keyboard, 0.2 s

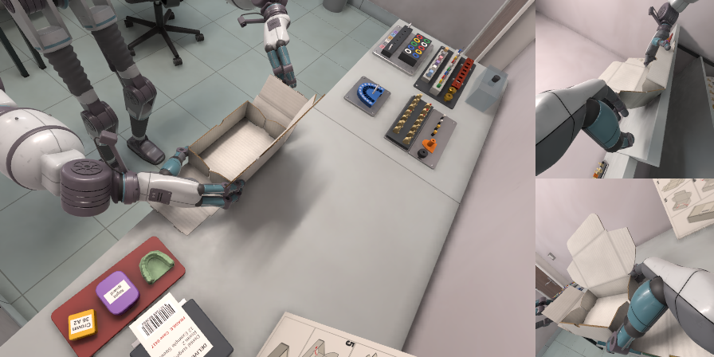R -17 610 382, 55 39 74, 82 -5 -58, 119, tips 22 -16 149, 31 134 149, 7 132 153. L 158 584 673, 46 71 -54, 15 54 83, 39, tips 21 -28 153, 29 -87 155, 5 -88 154. Base. Camera 1498, 15 85 51, 98 -18 0

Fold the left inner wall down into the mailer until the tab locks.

R> x5 thumb 1 0 0 index 0 -1 0 L> d1 r1 x1
